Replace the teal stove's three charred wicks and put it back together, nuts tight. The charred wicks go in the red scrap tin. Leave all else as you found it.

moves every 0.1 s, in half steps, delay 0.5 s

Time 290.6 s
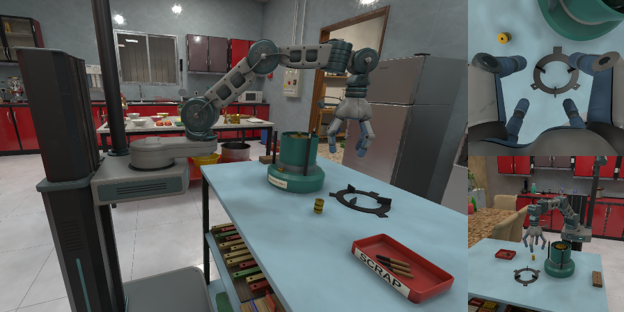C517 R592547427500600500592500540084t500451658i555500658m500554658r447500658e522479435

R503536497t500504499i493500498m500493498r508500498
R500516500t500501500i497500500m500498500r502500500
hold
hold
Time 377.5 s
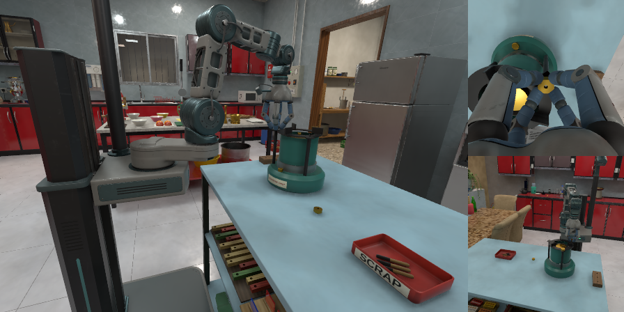C517 R541532478500600500550500587019t500481657i519500657m500519657r481500656e481454439

R498498499500616500500
R498498499500616500500
R498498499500616500500
R498498499500616500500
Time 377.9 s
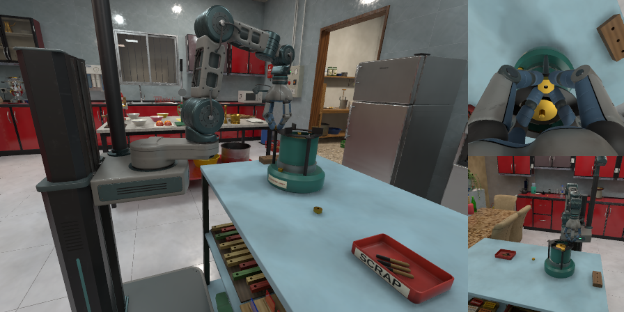C517 R541533478500600500597500522019t500481657i519500657m500519657r481500656e480453442

R498498499500616500500e494498513
R498498499500614500500
R498498499500614500500
R498498499500616500500
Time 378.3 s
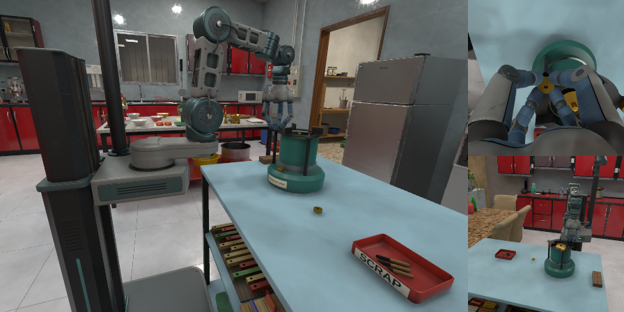C517 R541533478500600500582500443019t500481657i519500657m500519657r481500656e478453445

R498496499500614500500
R498496499500606500500
R498498499500594500500t500514493i479500488m500478488r520500489
R498496499500570500500t500505498i493500497m500492497r507500497
